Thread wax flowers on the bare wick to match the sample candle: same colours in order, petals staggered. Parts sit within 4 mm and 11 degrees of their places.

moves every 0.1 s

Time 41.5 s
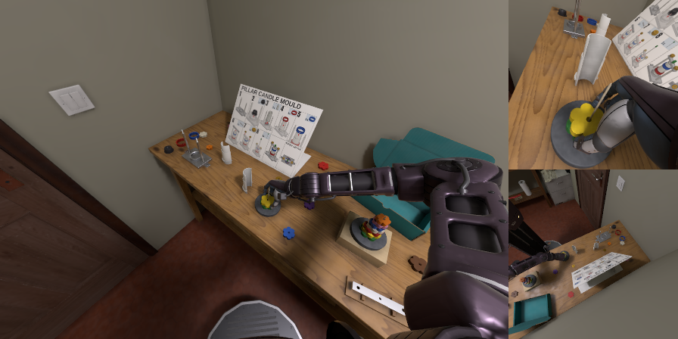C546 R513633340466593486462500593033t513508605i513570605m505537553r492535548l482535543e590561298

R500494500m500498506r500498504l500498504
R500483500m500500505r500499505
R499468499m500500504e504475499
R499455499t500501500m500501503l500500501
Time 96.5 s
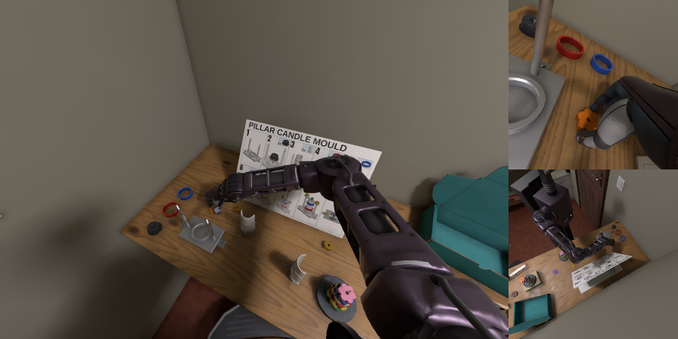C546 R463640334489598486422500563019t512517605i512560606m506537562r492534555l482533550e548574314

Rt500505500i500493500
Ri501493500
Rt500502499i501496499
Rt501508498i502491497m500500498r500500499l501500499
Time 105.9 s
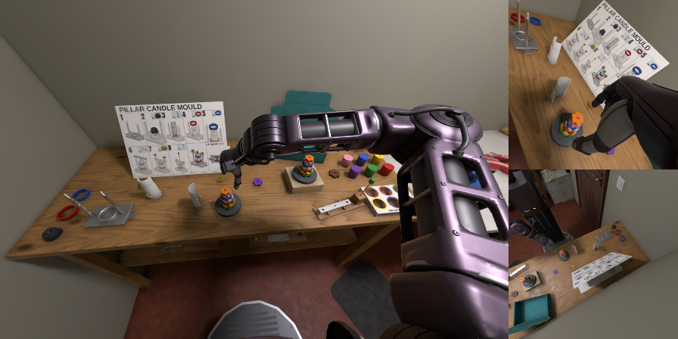C546 R484588327486598489439500579035t513507605i512571606m505537562r492534555l482533550e572542309

done
